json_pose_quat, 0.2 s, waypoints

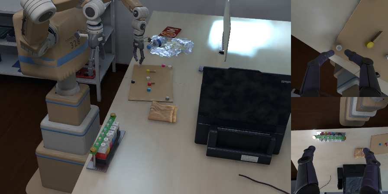R 280 -247 385, 0 0 -100, 0 100 0, 126, tips 0 -74 146, 0 74 147. L 270 465 48, 0 0 -100, 73 -69 1, 26, tips 0 21 146, 0 -22 147. Base. Camera 789 -1491 1094, -20 81 -55, 97 25 2
{"right": {"position": [0.280, -0.247, 0.385], "rotation": [0.001, 0.000, -1.000, 0.000], "gripper": 0.126, "thumb": [0.000, -0.074, 0.146], "index": [0.000, 0.074, 0.147]}, "left": {"position": [0.270, 0.465, 0.048], "rotation": [0.002, 0.919, 0.395, 0.002], "gripper": 0.026, "thumb": [0.000, 0.021, 0.146], "index": [0.000, -0.022, 0.147]}, "base": [0.000, 0.000, 0.000]}

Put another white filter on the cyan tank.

{"right": {"position": [0.280, -0.246, 0.386], "rotation": [0.001, 0.000, -1.000, -0.001]}, "left": {"position": [0.271, 0.468, 0.048], "rotation": [0.001, 0.920, 0.393, -0.002], "gripper": 0.027}, "base": [0.000, 0.000, 0.001]}
